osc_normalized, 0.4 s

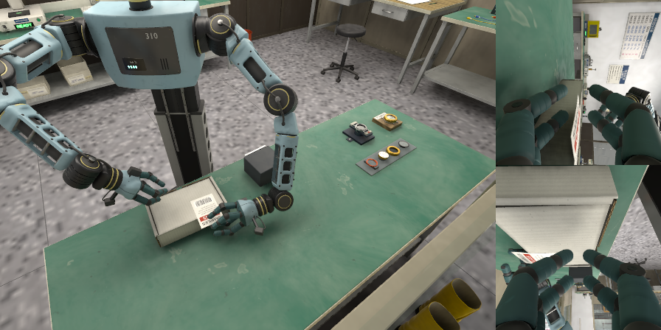R 413 38 127, -32 59 -74, -88 -48 0, 11, tips 19 -14 131, 19 13 131, -19 14 131, -19 -14 131. L 494 214 67, 38 -92 -9, 3 -8 100, 24, tips 19 20 131, 19 -21 131, -19 -20 131, -19 20 131. Base. Camera 931 320 752, -71 -1 -70, 0 100 -1

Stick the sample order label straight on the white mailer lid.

[0.000, 0.000, 0.000, 0.000, 0.000, 0.000, 0.80, 0.000, 0.000, 0.000, 0.000, 0.000, 0.000, 0.000, 0.000, 0.000, 0.000, 0.000, 0.000, 0.000, 0.000, 0.000, 0.000, 0.000, 0.000, 0.83, 0.000, -0.036, 0.000, 0.000, 0.037, 0.000, 0.000, 0.030, 0.000, 0.000, -0.037, 0.000, 0.000, 0.000, 0.000]
